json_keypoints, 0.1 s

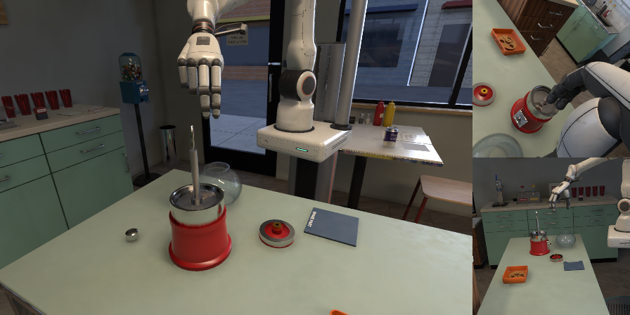R 532 0 317, 2 2 -100, 74 67 3, 99, tips 21 6 177, 33 126 179, 9 126 178, -14 57 94, -30 55 85. Base. Camera 1019 505 450, -70 -61 -38, -65 76 -1
{"arm": {"points": [528.8, -2.4, 436.8, 488.0, -40.2, 315.1, 575.7, 39.5, 318.6], "thumb": [20.9, 6.3, 176.8], "index": [33.5, 126.1, 178.5], "middle": [9.2, 126.1, 177.8], "ring": [-13.9, 57.3, 93.7], "little": [-30.1, 55.4, 84.8]}, "base": [0.0, 0.0, 0.000]}

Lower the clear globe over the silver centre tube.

{"arm": {"points": [512.5, -13.4, 403.5, 470.6, -52.3, 282.4, 557.6, 28.2, 284.5], "thumb": [21.0, 6.4, 176.9], "index": [33.4, 126.3, 178.5], "middle": [9.2, 126.3, 177.8], "ring": [-14.0, 57.1, 93.1], "little": [-29.6, 55.4, 85.0]}}
